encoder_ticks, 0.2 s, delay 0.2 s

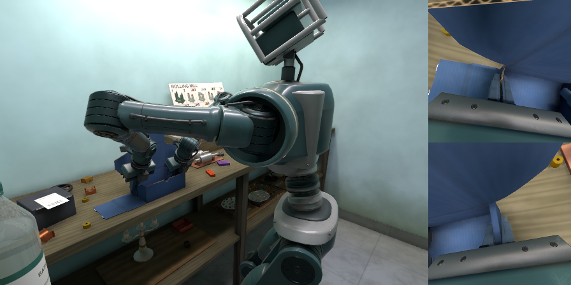R joints 91 11 -116 100 -128 76 -63, 493 -33 23, 54 -15 -83, -27 -96 0, 10. L joints 100 36 -125 103 59 -44 70, 540 141 42, 49 -14 -86, -27 -96 0, 2. Torso joints 409. Base. Camera -116 735 449, 45 -85 -27, -89 -46 0
3079,2174,723,3182,589,2917,1330,10,3189,2453,629,3223,2721,1545,2840,2,409,0,0,2048

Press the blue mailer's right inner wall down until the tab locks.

3062,2171,710,3170,570,2905,1339,9,3188,2453,629,3220,2717,1546,2842,0,408,0,0,2048
